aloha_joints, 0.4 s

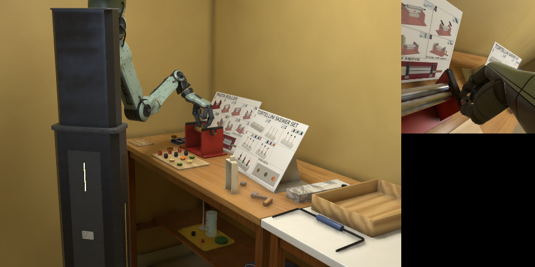R joints 16 21 93 -42 -103 65, 568 -276 1007, -4 -6 -100, -10 -99 7, 11, tips 18 40 147, 34 68 149, 7 71 149, -13 52 68. Torso joints 776. Base. Camera -1761 -804 1523, 95 22 -23, 23 -97 1
[0.273, 0.368, 1.621, -0.730, -1.800, 1.140, 0.09, 0.018, 0.040, 0.147, 0.034, 0.068, 0.149, 0.007, 0.071, 0.149, -0.013, 0.052, 0.068, 0.776, 0.000, 0.000, 0.000]

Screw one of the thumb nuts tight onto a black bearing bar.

[0.237, 0.342, 1.624, -0.832, -1.753, 1.175, 0.12, 0.018, 0.038, 0.147, 0.035, 0.069, 0.149, 0.007, 0.073, 0.150, -0.013, 0.052, 0.068, 0.776, 0.000, 0.000, 0.000]
